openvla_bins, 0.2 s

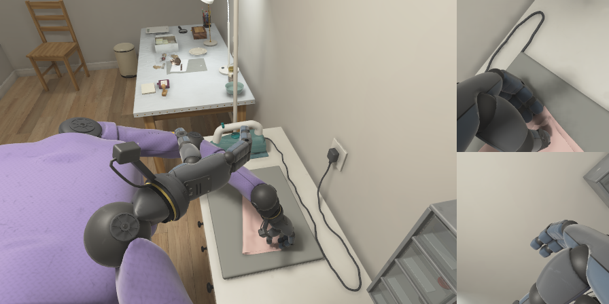R -26 -26 447, 0 -62 78, 100 5 4, 83, tips 17 -11 104, 26 92 107, 7 92 107. L 148 280 871, -25 73 64, -97 -18 -17, 21, tips 17 -22 106, 26 -59 107, 7 -59 107. Camera 1652, -1 -75 -66

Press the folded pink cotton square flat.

128 128 128 128 128 128 255 128 128 128 128 128 128 128 128 128 137 120 122 128 136 119 98 128 129 128 128 126 128 128 126 128
